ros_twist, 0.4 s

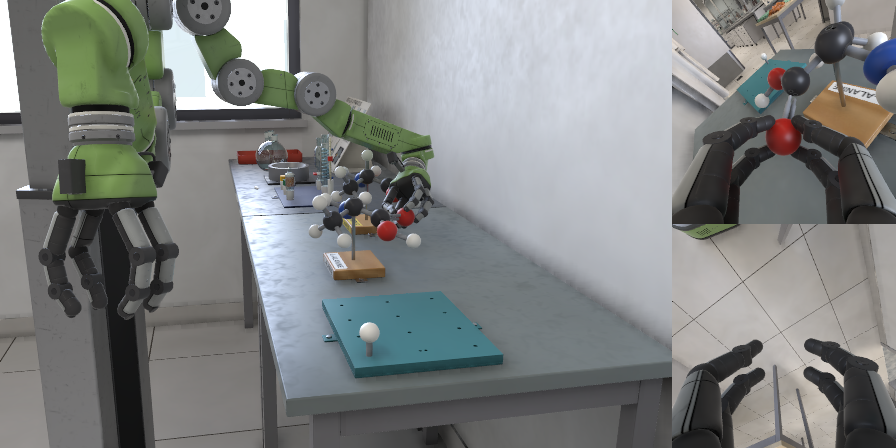R 197 -640 210, 5 -21 -98, 95 -28 11, 46, tips 18 -31 146, 18 31 147, -18 31 147, -18 -31 147. L 519 179 93, -13 -88 -45, -79 37 -49, 16, tips 19 15 145, 18 -17 145, -18 -16 145, -18 15 145. Base. Camera 448 -1222 444, -6 97 -26, 100 6 0

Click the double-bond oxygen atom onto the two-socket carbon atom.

right_twist: {linear: {x: 0.000, y: 0.000, z: 0.000}, angular: {x: 0.00, y: 0.00, z: 0.00}}
right_gripper: {position: 0.046}
right_thumb: {thumb_x: 0.000, thumb_y: 0.000, thumb_z: 0.000}
right_index: {index_x: 0.000, index_y: 0.000, index_z: 0.000}
right_middle: {middle_x: 0.000, middle_y: 0.000, middle_z: 0.000}
right_ring: {ring_x: 0.000, ring_y: 0.000, ring_z: 0.000}
left_twist: {linear: {x: -0.002, y: -0.008, z: -0.004}, angular: {x: -0.12, y: -0.08, z: 0.03}}
left_gripper: {position: 0.001}
left_thumb: {thumb_x: 0.000, thumb_y: 0.000, thumb_z: 0.000}
left_index: {index_x: 0.000, index_y: 0.000, index_z: 0.000}
left_middle: {middle_x: 0.000, middle_y: 0.000, middle_z: 0.000}
left_ring: {ring_x: 0.000, ring_y: 0.000, ring_z: 0.000}
cmd_vel: {linear: {x: 0.000, y: 0.000}, angular: {z: 0.000}}
